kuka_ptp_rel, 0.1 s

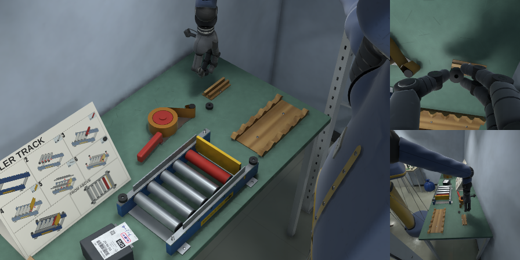R joints 96 81 -122 87 -63 1 -152, 579 -800 123, 0 -1 -100, -37 -93 1, 18, tips 0 -21 176, 15 20 177, -15 21 178. Torso joints 879. Base. Camera 297 779 1460, 14 -68 -72, -98 -20 1

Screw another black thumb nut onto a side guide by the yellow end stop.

PTP_REL {A1 -0.30, A2 0.49, A3 0.60, A4 3.06, A5 -0.20, A6 -1.35, A7 0.79}
GRIP(3.9)
